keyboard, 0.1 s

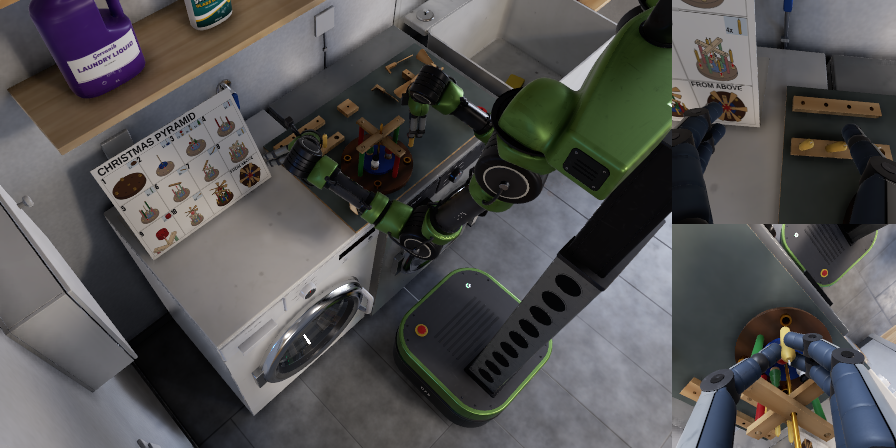R 235 1183 1015, 0 100 -8, 6 -8 -100, 2, tips 0 -10 145, 12 8 146, -12 10 146. L -121 1203 970, -48 71 52, 73 0 68, 120, tips 0 69 146, 12 -68 147, -12 -68 146. Base. Camera 2198, 1 86 51, 100 -1 0

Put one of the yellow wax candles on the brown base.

R> f6 x2
